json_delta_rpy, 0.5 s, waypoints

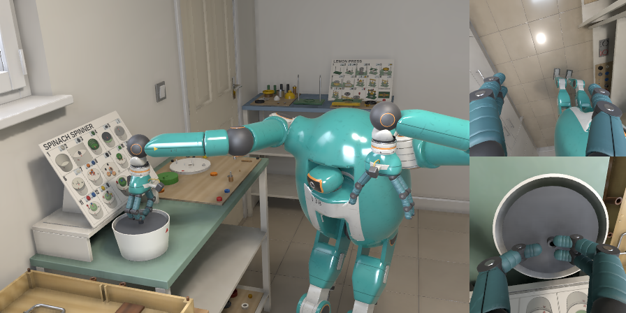R 586 -430 109, 7 -3 -100, 97 23 6, 16, tips 0 -17 130, 12 16 131, -12 16 131. L 391 259 234, 0 0 -100, 0 -100 0, 126, tips 0 75 145, 12 -74 147, -12 -74 147. Base. Camera 1492 643 775, -75 -57 -33, -59 80 -5

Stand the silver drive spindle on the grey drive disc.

{"right": {"position": {"x": -195.5, "y": -32.9, "z": 12.0}, "rotation": {"roll": 0.3, "pitch": 1.8, "yaw": 0.0}, "grip": 0.10, "thumb": {"thumb_x": 0.0, "thumb_y": 1.5, "thumb_z": -0.5}, "index": {"index_x": 0.0, "index_y": -0.7, "index_z": -0.5}, "middle": {"middle_x": 0.0, "middle_y": -2.4, "middle_z": -0.8}}, "left": {"position": {"x": -0.5, "y": 0.2, "z": 0.2}}, "base": {"forward": 0.1, "left": 0.0, "turn_left": 0.0}}
